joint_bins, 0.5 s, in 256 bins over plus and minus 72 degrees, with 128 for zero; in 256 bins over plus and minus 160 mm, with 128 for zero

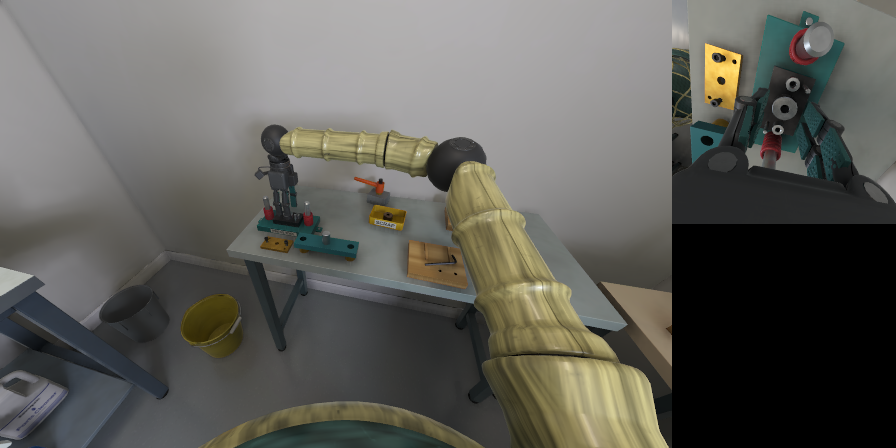R joints 103 14 82 79 104 88 -8, 818 97 939, -1 1 -100, 94 -33 -1, 48. Torso joints 524. Camera 136 -9 1385, 78 -8 -62, -10 -99 0

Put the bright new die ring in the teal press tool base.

126 128 127 129 127 126 128 110 128
